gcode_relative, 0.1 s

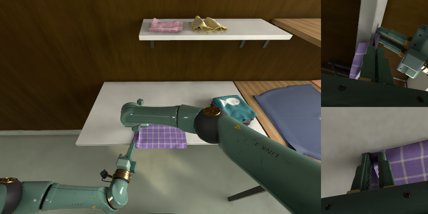R 536 113 777, 38 1 -92, 1 -100 -1, 12. L 421 133 774, 98 -14 -14, 14 -1 99, 2. Base. Head 0 48. Camera 154 0 1347, 67 0 -74, 0 -100 0

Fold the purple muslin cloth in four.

T1 G91 G1 X0.0 Y0.1 Z0.5 A0.0 B0.0 C0.0 S9.9
T2 G91 G1 X0.0 Y0.0 Z0.0 A0.0 B0.0 C0.0 S4.4
